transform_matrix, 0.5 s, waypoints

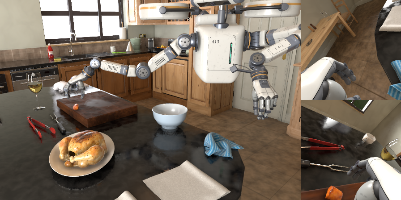R 130 -787 123, 3 -12 -99, 12 -99 12, 58, tips 15 10 125, 24 83 125, 6 83 126, -10 40 67, -21 39 60. L 448 96 152, 1 0 -100, -99 -11 -1, 29, tips 15 -25 124, 23 -69 125, 7 -69 125, -10 -40 66, -21 -39 60. Camera 1382 -249 511, -95 -9 -31, -9 100 -2
right matrix: 0.992 0.118 0.032 0.130 0.121 -0.985 -0.121 -0.787 0.017 0.124 -0.992 0.123; gripper: 0.058; thumb: 0.015 0.010 0.125; index: 0.024 0.083 0.125; middle: 0.006 0.083 0.126; ring: -0.010 0.040 0.067; little: -0.021 0.039 0.060
left matrix: 0.115 -0.993 0.008 0.448 -0.993 -0.115 -0.004 0.096 0.005 -0.007 -1.000 0.152; gripper: 0.029; thumb: 0.015 -0.025 0.124; index: 0.023 -0.069 0.125; middle: 0.007 -0.069 0.125; ring: -0.010 -0.040 0.066; little: -0.021 -0.039 0.060

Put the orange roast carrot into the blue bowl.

right matrix: 0.991 0.128 0.032 0.136 0.131 -0.985 -0.112 -0.791 0.017 0.115 -0.993 0.066; index: 0.024 0.084 0.125; ring: -0.010 0.040 0.066
left matrix: 0.115 -0.993 0.008 0.448 -0.993 -0.115 -0.004 0.096 0.005 -0.007 -1.000 0.153; gripper: 0.030; thumb: 0.015 -0.024 0.124
